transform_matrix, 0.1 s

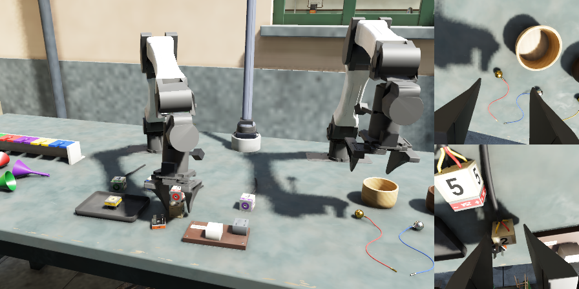R 466 -132 823, 27 -3 -96, 9 100 -1, 50. L 396 296 913, 0 -2 -100, 2 100 -2, 75. Camera 1189 46 1246, -93 -11 -34, -12 99 0
right matrix: -0.960 0.087 0.266 0.466 0.082 0.996 -0.029 -0.132 -0.267 -0.006 -0.964 0.823; gripper: 0.050
left matrix: -1.000 0.021 -0.002 0.396 0.021 1.000 -0.023 0.296 0.002 -0.023 -1.000 0.913; gripper: 0.075

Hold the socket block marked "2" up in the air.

right matrix: -0.961 0.090 0.262 0.465 0.084 0.996 -0.032 -0.132 -0.264 -0.009 -0.965 0.822; gripper: 0.020
